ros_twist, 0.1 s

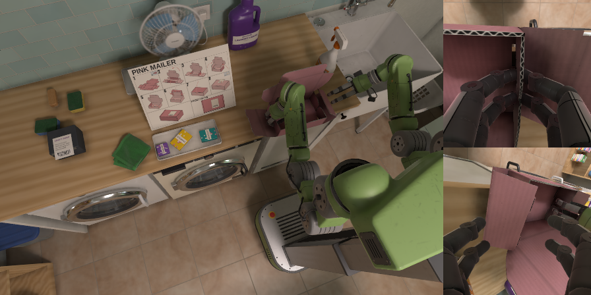R 487 -166 1023, 14 63 -76, -26 77 59, 79, tips 18 -48 146, 18 47 147, -18 48 146, -18 -48 147. L 507 110 931, 8 6 -99, 3 100 7, 0, tips 19 8 145, 18 -6 146, -18 -5 146, -18 8 145. Base. Camera 64 549 2021, 34 -14 -93, -34 -94 2

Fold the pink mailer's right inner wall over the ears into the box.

right_twist: {linear: {x: 0.010, y: -0.014, z: -0.026}, angular: {x: 0.42, y: 0.31, z: -0.43}}
right_gripper: {position: 0.079}
right_thumb: {thumb_x: 0.000, thumb_y: 0.000, thumb_z: 0.000}
right_index: {index_x: 0.000, index_y: 0.000, index_z: 0.000}
right_middle: {middle_x: 0.000, middle_y: 0.000, middle_z: 0.000}
right_ring: {ring_x: 0.000, ring_y: 0.000, ring_z: 0.000}
left_twist: {linear: {x: 0.000, y: 0.000, z: 0.000}, angular: {x: 0.00, y: 0.00, z: 0.00}}
left_gripper: {position: 0.000}
left_thumb: {thumb_x: 0.000, thumb_y: 0.000, thumb_z: 0.000}
left_index: {index_x: 0.000, index_y: 0.000, index_z: 0.000}
left_middle: {middle_x: 0.000, middle_y: 0.000, middle_z: 0.000}
left_ring: {ring_x: 0.000, ring_y: 0.000, ring_z: 0.000}
cmd_vel: {linear: {x: 0.000, y: 0.000}, angular: {z: 0.00}}
